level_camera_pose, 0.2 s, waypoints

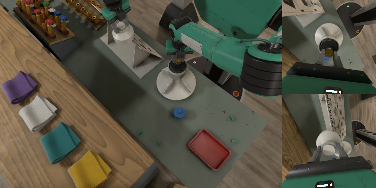R -169 713 634, 1 100 0, 78 -1 63, 51. L 81 814 509, 0 100 1, 100 0 0, 28. Camera 1076, -10 92 39, 99 11 0
R458678409501600500578499563051 L520704377500600501600500500028

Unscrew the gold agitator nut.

R458678409501600500578499563041 L520704377501600501588500452043
